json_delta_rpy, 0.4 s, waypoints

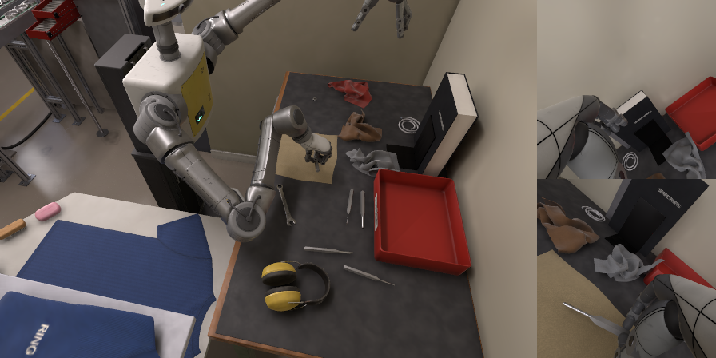R 567 -74 981, -1 0 -100, 99 14 -1, 0, tips 18 40 123, 19 61 124, 7 49 68, -11 46 60. L 673 56 1408, 0 0 -100, -100 0 0, 104, tips 9 10 133, 25 -112 135, 6 -113 135, -11 -113 131. Base. Camera 561 -837 1820, -14 61 -78, 98 21 -1

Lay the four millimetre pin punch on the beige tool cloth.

{"right": {"position": {"x": -20.9, "y": 58.3, "z": -2.5}, "rotation": {"roll": 0.1, "pitch": 0.0, "yaw": -6.0}, "thumb": {"thumb_x": -1.0, "thumb_y": 9.0, "thumb_z": -4.0}, "index": {"index_x": 1.3, "index_y": -7.8, "index_z": -3.5}, "middle": {"middle_x": 0.0, "middle_y": 0.0, "middle_z": -0.1}, "ring": {"ring_x": 0.0, "ring_y": 0.0, "ring_z": -0.1}}, "left": {"position": {"x": -0.2, "y": 0.3, "z": 0.0}, "rotation": {"roll": -0.1, "pitch": -0.1, "yaw": 0.0}}, "base": {"forward": 0.1, "left": 0.0, "turn_left": 0.0}}
